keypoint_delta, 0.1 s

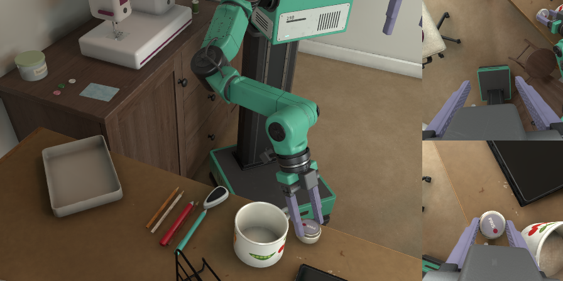R 215 734 562, 27 88 -39, -82 0 -58, 46. L 402 388 802, 0 100 0, -94 0 -34, 80. Camera 774, 0 66 75, 100 0 0

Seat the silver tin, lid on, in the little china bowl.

R501500501511501507488500491 L500500500499500499499500499
